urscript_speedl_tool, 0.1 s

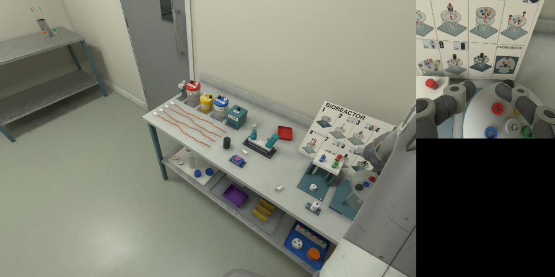R 667 642 510, 49 74 45, 74 -8 -66, 26, tips 0 -26 176, 30 121 160, 0 23 178, -30 121 160. Base. Camera 879, 0 72 70, 100 0 0

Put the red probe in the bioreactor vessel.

speedl(in_tool([0.026, -0.129, 0.037, 0.47, 0.09, -0.54]), a=5)
rq_move(209)
set_thumb([0.000, 0.000, 0.000])
set_index([0.000, 0.000, 0.000])
set_middle([0.000, 0.009, 0.002])
set_ring([0.000, 0.000, 0.000])
set_base([0.000, 0.000, 0.00])
